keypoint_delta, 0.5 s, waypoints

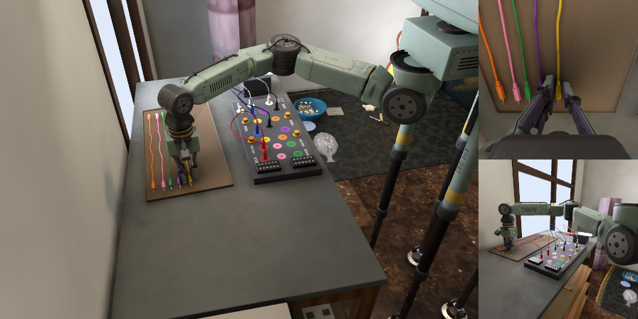R -182 707 811, 0 100 -1, 98 0 21, 15. Base. Camera 728, -3 63 78, 100 5 0

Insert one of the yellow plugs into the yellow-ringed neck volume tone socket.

R500496500505501501495501499
